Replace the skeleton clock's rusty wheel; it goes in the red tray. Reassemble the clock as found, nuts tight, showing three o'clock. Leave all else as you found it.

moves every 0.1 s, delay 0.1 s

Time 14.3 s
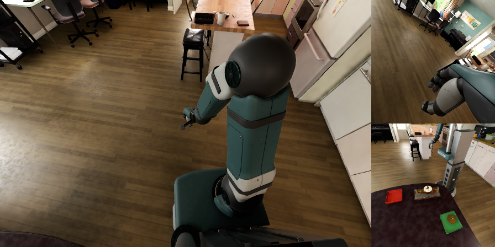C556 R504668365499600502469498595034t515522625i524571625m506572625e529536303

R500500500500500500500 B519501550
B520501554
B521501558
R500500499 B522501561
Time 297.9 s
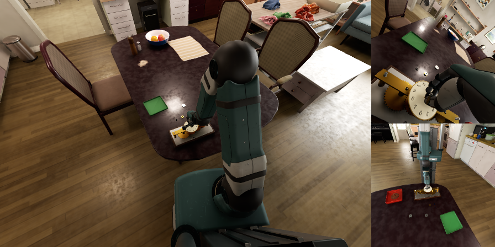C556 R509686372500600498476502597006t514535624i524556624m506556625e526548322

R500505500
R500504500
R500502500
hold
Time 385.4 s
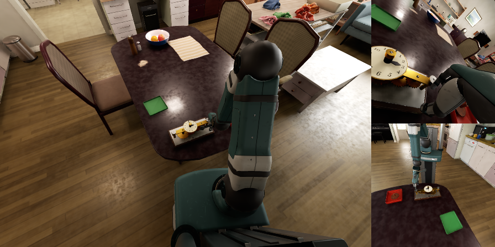C556 R538689372500600500502500600025t515519624i515572626m507544574e541550327

R485501517500496500500i500505501
R491501519i499508501
R498500518i499509501
R506500512500502500500i499507500
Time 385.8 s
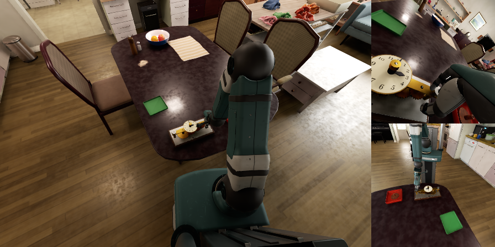C556 R533690378500600500497500600024t515519624i516572625m507544574e538552328

R511500506500503500500i500501500
R515500499500504500500i500498500
R517500493500504500500i500497500
R516500488500504500500
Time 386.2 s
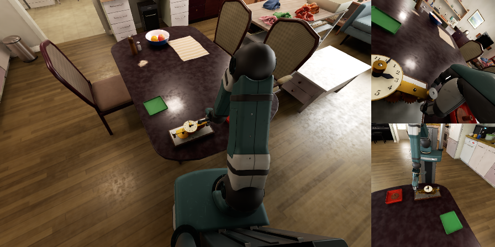C556 R537690381500600500501500600027t515519624i515577626m507544574e540552329

R514500484500504500500i500494500
R509500482i500492499
R502500483i501492499
R495500489500499500500
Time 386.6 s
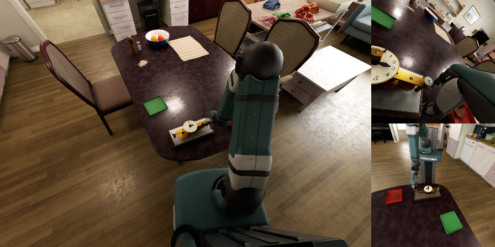C556 R542690375500600500506500600026t515519624i515575626m507544574e543551327

R490500494500497500500i500501500
R486500501499496500500
R483500506499495500500
R483500512500495500500
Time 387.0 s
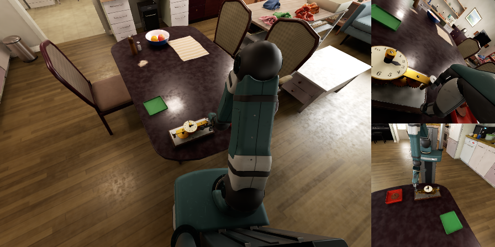C556 R538690372500600500502500600024t515519624i515572625m507544574e541551327

R485501517500496500500i500505501
R491501518i500508502
R497500518i499510502
R505499513501501500500i499509501
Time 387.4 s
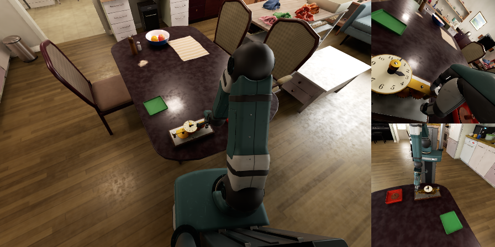C556 R533690378500600499497501600024t515519624i516570625m507544574e538552328

R511500506501503500500i500502500
R515500499500504500500i500498499
R517500493500505500500
R516500488500504500500i500497500
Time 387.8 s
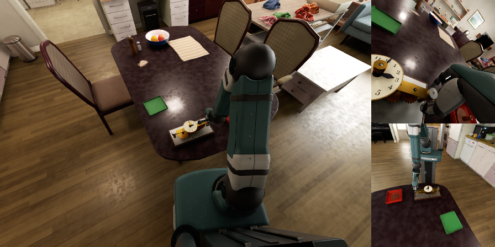C556 R536690381500600500500500600027t515519624i515577626m507544574e540552329

R515500484500504500500i500494500
R509500482i500491500
R502500483i501491499
R496500489500499500500i500497499
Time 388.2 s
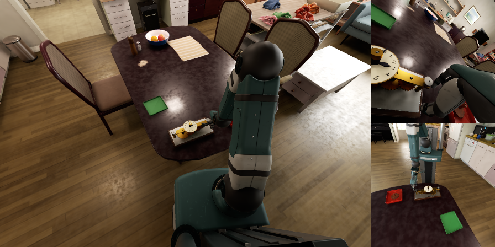C556 R541690375500600500506500600026t515519624i515575626m507544574e543551328

R490500494500497500500i500501500
R485500501500495500500
R482500506499495500500i500502500
R484500512500496500500
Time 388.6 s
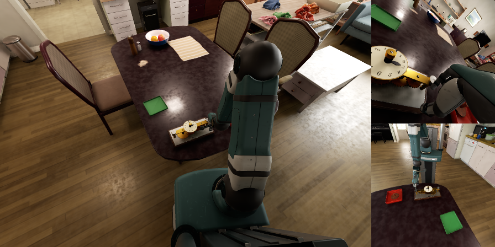C556 R538690372500600500502500600024t515519624i515572625m507544574e541551327

R486501517500496500500i500505501
R491501518i500508501
R497500518i499511502
R505499513500502500500i499508501
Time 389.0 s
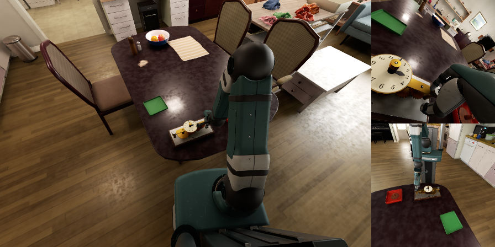C556 R533690378500600500496500600024t515519624i516571625m507544574e538552328

R511500506500503500500i499501500
R515500499500504500500i500498500
R517500493501505500500i500497500
R516500488500504500500
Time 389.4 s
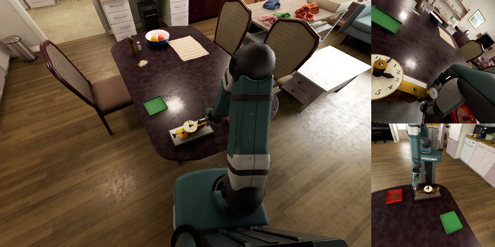C556 R536690381500600500500500600027t515519624i515577626m507544574e540552329

R515500484500504500500i500494499
R509500482i500492499
R502500483i501492499
R495500489500498500500i500498500
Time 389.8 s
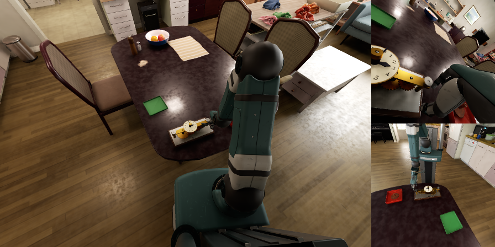C556 R541690375500600500506500600026t515519624i515575625m507544574e543551328

R490500494500497500500i500501500
R486500501499496500500
R483500506499495500500
R483500512500496500500
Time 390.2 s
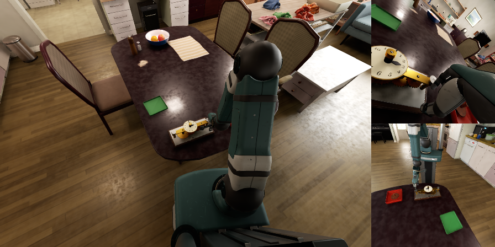C556 R538690372500600500502500600025t515519624i515572625m507544574e541551327

R485501517500496500500i500505501
R491501519i500508501
R497500518i499510502
R505499512501502500500i499508501
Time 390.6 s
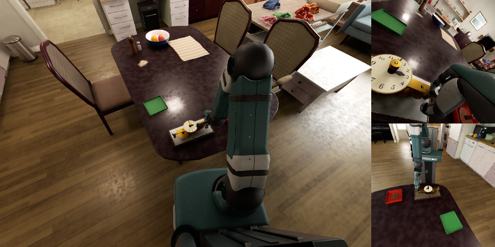C556 R533690378500600499496501600024t515519624i516571625m507544574e538552328

R511500506501503500500i500501500
R509500502500503500500i500498499
R504500501500501500500
hold
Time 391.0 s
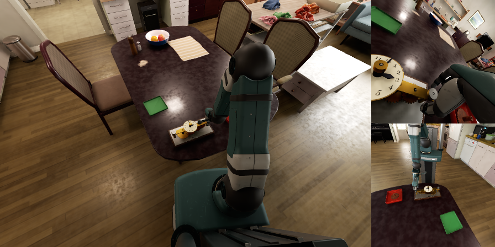C556 R535690381500600500500500600026t515519624i515576626m507544574e540553329

Ri500499500
hold
hold
Ri500499500
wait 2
R508501495500502500500i500498500
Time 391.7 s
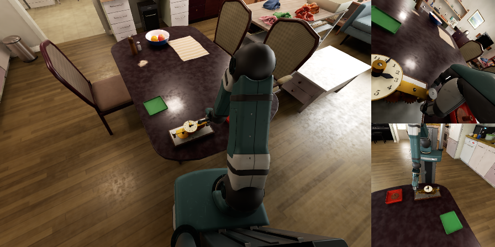C556 R536690381500600500499500600026t515519624i515575625m507544574e540553329

R515501491500504500500
R517500486500504500500
R514500483499504500500i500493500
R508500482i501492500
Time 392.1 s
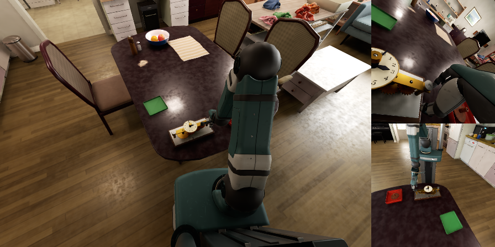C556 R541690377500600500504500600028t515519624i514579626m507544574e542552328

R501500485500500500500i501493499
R494500490500498500500i500499500
R489500495500497500500i500502500
R485500502500496500500
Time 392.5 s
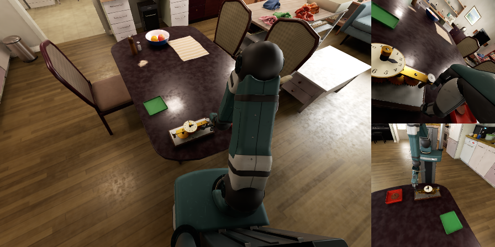C556 R540690372500600500504500600025t515519624i515572625m507544574e542551327

R482500508500495500500
R483500514500496500500
R486500518500497500500i500506501
R492500518i499509501
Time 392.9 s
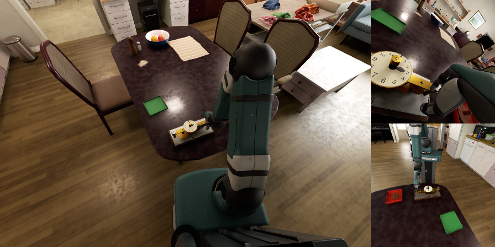C556 R534690376500600500498500600022t515519624i516567624m507544574e539551328

R499500516i499510501
R507500511500502500500i499508500
R512500505500503500500i500501500
R516500498500504500500i500498500
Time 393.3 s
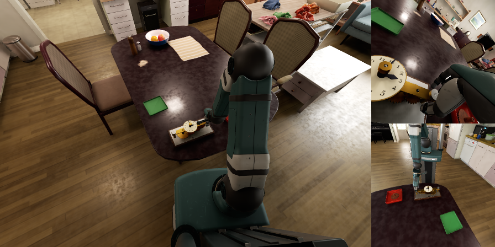C556 R535690381500600500499500600027t515519624i515578625m507544574e539552329

R517500492500504500500i500497500
R516500487500504500500i500496500
R514500483500504500500i500493499
R507500482i500491499
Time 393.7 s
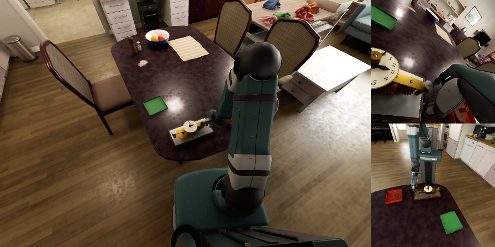C556 R541690377500600500504500600028t515519624i515580626m507544574e542552328

R501500485500500500500i501492499
R494500490500498500500i500499500
R489500495500497500500i500502501
R485500502500496500500
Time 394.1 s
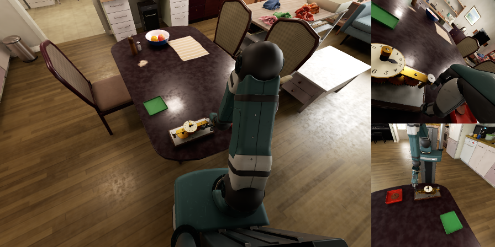C556 R540690372500600500504500600025t515519624i515572625m507544574e542551327

R482501508500495500500
R483501513500495500500
R486500517i500506500
R493500518i500509500
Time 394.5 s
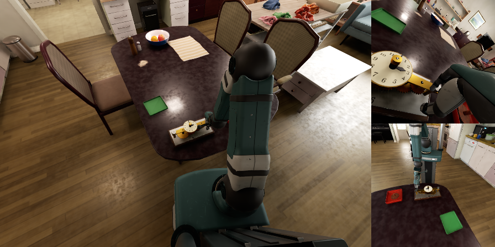C556 R534690375500600500497500600022t515519624i516567625m507544574e539551328

R499500517i499510501
R507500512500501500500i499508501
R512500505500503500500i499501500
R516500498500504500500i500498500
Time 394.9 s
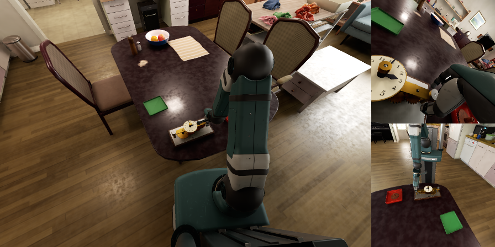C556 R535690381500600500498500600027t515519624i515578626m507544574e539553329

R517500492500504500500i500497500
R516500487500504500500i500496500
R514500483500504500500i500493499
R507500482i501492499
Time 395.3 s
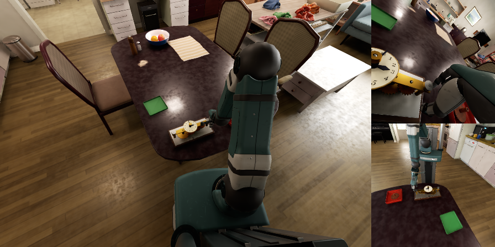C556 R541690377500600500504500600028t515519624i514580626m507544574e542552328

R501500485i501494499
R494500490500498500500i500499500
R489500495500497500500i500501500
R485500502500496500500i500502501
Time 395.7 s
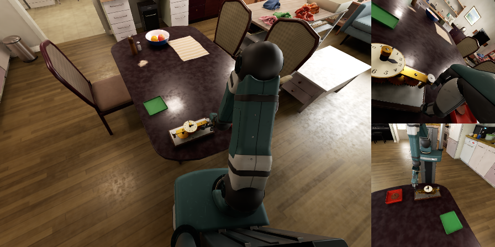C556 R540690372500600500504500600025t515519624i515573625m507544574e542551327

R483500508500495500500
R483500513500495500500
R486501517i500506501
R492501519i499509501
